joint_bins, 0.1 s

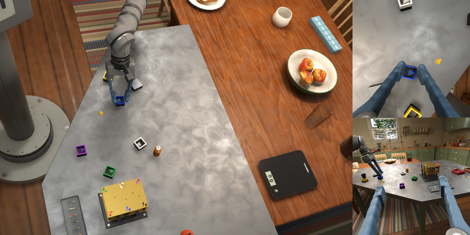R joints -11 29 25 124 124 -75 142, 455 -263 1031, 60 80 -7, 80 -59 11, 124. L joints 52 58 -57 122 94 -97 -125, 501 232 912, 31 -19 -93, -52 -86 0, 29. Camera 1018 -312 2192, -22 44 -87, 69 70 18

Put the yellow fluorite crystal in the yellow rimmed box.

128 128 128 128 128 128 128 255 131 121 125 128 128 125 129 60
